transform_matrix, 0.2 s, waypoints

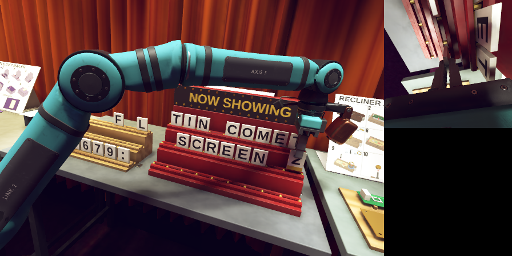R 360 -834 152, 0 0 -100, 98 -21 0, 7. Camera -261 -570 400, 94 9 -32, 12 -99 9
matrix: 0.205 0.979 -0.002 0.360 0.979 -0.205 -0.002 -0.834 -0.003 -0.002 -1.000 0.152; gripper: 0.007

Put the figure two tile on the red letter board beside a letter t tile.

matrix: 0.201 0.980 0.005 0.360 0.980 -0.201 -0.001 -0.834 0.000 0.005 -1.000 0.142; gripper: 0.000
